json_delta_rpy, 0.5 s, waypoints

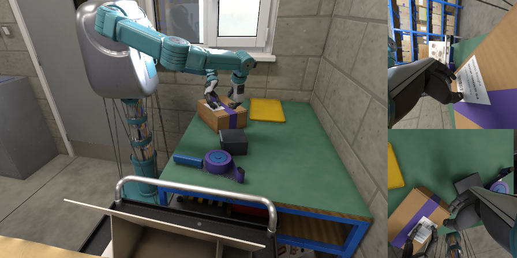R 518 -194 1027, -28 77 -57, 19 -54 -82, 25, tips 15 27 124, 21 67 125, 4 67 126. L 467 -64 942, 45 -45 -77, 61 78 -10, 38, tips 15 -20 124, 21 -74 125, 4 -73 125. Base. Camera 334 -1145 1409, 0 87 -49, 100 -2 -3

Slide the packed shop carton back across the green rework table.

{"right": {"position": {"x": 0.1, "y": 0.1, "z": 0.3}, "grip": 0.62, "thumb": {"thumb_x": 1.0, "thumb_y": -17.1, "thumb_z": 0.0}, "index": {"index_x": 0.0, "index_y": 17.3, "index_z": 0.0}, "middle": {"middle_x": 0.0, "middle_y": 17.2, "middle_z": 0.0}}, "left": {"position": {"x": -13.9, "y": 36.0, "z": 63.4}, "rotation": {"roll": 0.0, "pitch": 0.1, "yaw": 0.1}, "grip": 0.63, "thumb": {"thumb_x": -0.1, "thumb_y": 11.6, "thumb_z": 0.1}, "index": {"index_x": 0.2, "index_y": -11.4, "index_z": 0.1}, "middle": {"middle_x": 0.0, "middle_y": -11.3, "middle_z": 0.5}}, "base": {"forward": 0.0, "left": 0.1, "turn_left": 0.0}}
